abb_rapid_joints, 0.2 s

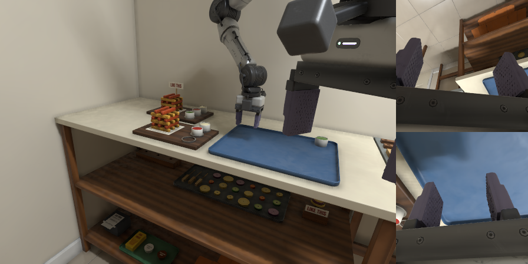R joints 27 61 -107 115 14 -52 -126, 136 -311 81, 0 0 -100, -58 81 0, 58. L joints 29 36 -44 104 46 -100 44, 461 229 266, 0 0 -100, 0 -100 0, 94. Torso joints 671. Base. Camera 680 353 346, -42 -84 -35, -90 44 4
T_ROB_R: MoveAbsJ [26.7,61.0,-107.2,114.6,14.4,-51.9,-126.2], vmax, fine, tool0;
T_ROB_R: g_MoveTo 58.2;
T_ROB_L: MoveAbsJ [29.1,36.4,-43.8,104.5,46.2,-99.7,44.3], vmax, fine, tool0;
T_ROB_L: g_MoveTo 94.0;
Set_torso [670.6];
Set_base [0.0,0.0,0.0];

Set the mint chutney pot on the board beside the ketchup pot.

T_ROB_R: MoveAbsJ [20.5,58.1,-107.5,116.7,6.5,-56.8,-120.0], vmax, fine, tool0;
Set_base [0.0,0.1,0.0];
